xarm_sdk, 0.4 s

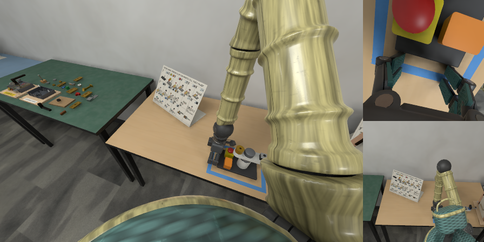R 467 -310 15, 1 1 -100, -81 59 0, 84. Base. Head -16 45. Camera 129 -23 696, 68 -19 -71, -27 -96 0
arm.set_servo_cartesian([466.9, -309.7, 15.3, -180.0, 0.7, -126.4])
arm.set_gripper_position(636)
base.move(0.0, 0.0, 0.0)
head.move(-15.9, 45.0)

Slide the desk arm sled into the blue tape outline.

arm.set_servo_cartesian([480.5, -291.7, 67.1, -179.8, 0.8, -126.7])
arm.set_gripper_position(726)
head.move(-15.8, 45.0)
